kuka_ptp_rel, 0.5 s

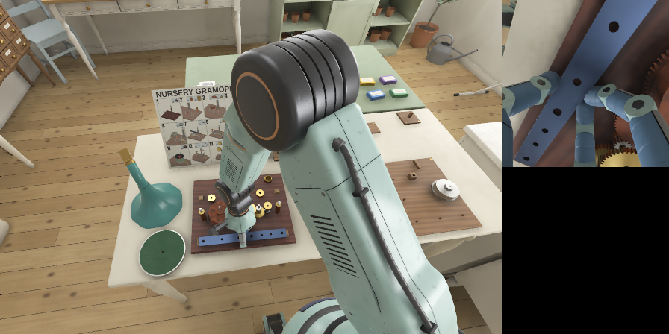R joints -29 39 123 -7 18 36, 318 188 27, -8 -3 -100, 100 -2 -8, 17, tips 0 -35 149, 6 4 145, -7 4 146. Torso joints 304. Base. Head -8 54. Camera 43 200 759, 58 -8 -81, -14 -99 0

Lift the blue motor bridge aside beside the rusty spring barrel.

PTP_REL {A1 -0.03, A2 -0.03, A3 0.07, A4 0.02, A5 -0.03, A6 0.02}
GRIP(24.2)
SET_thumb({thumb_x 0.0, thumb_y -17.4, thumb_z 1.9})
SET_index({index_x 9.6, index_y 11.1, index_z 5.1})
SET_middle({middle_x -8.3, middle_y 9.1, middle_z 3.6})
